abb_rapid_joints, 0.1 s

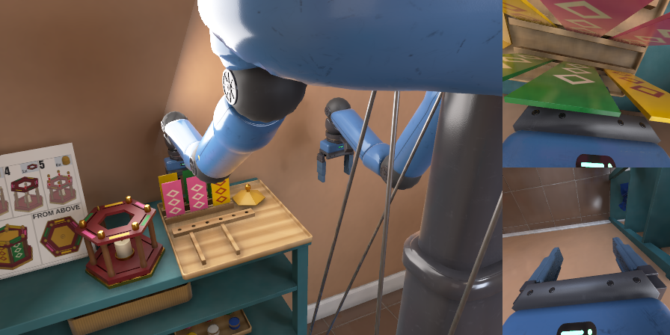R joints 6 21 88 0 -108 -6, 554 -264 829, 0 0 -100, 0 100 0, 94. L joints 0 43 51 0 -101 -3, 653 218 841, -10 0 -99, 5 100 0, 30. Torso joints 649. Base. Camera -410 458 1450, 82 -36 -44, -42 -91 -5
T_ROB_R: MoveAbsJ [5.8,20.8,87.7,0.0,-108.5,-5.8], vmax, fine, tool0;
T_ROB_R: g_MoveTo 94.0;
T_ROB_L: MoveAbsJ [0.1,43.4,51.3,-0.2,-100.5,-3.1], vmax, fine, tool0;
T_ROB_L: g_MoveTo 30.0;
Set_torso [648.6];
Set_base [0.0,0.0,0.0];

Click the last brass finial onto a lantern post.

T_ROB_R: MoveAbsJ [5.8,20.8,87.6,0.0,-108.4,-5.8], vmax, fine, tool0;
T_ROB_L: MoveAbsJ [0.1,43.5,50.2,-0.2,-99.5,-3.1], vmax, fine, tool0;
Set_base [0.1,0.0,0.0];
